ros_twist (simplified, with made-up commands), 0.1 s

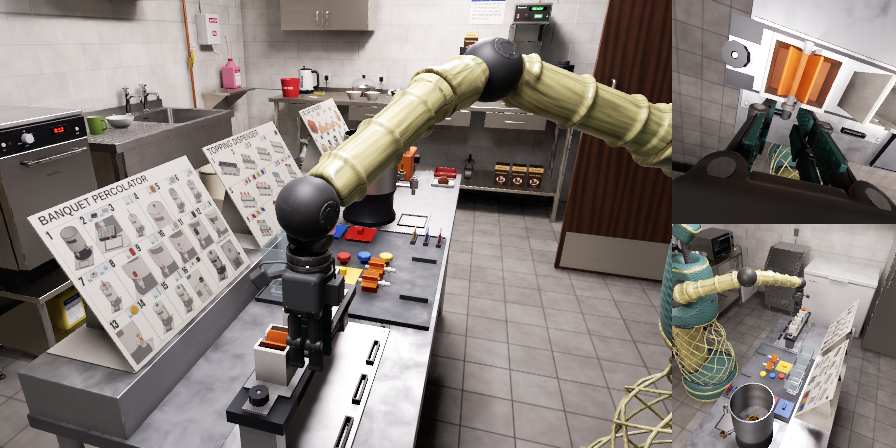R 798 273 170, 0 0 -100, -9 -100 0, 28. Base. Camera 642 829 614, 19 -91 -38, -98 -21 0

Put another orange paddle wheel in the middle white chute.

twist: {linear: {x: -0.001, y: -0.007, z: 0.106}, angular: {x: 0.00, y: 0.00, z: 0.00}}
gripper: {position: 0.028}
cmd_vel: {linear: {x: 0.000, y: 0.000}, angular: {z: 0.00}}
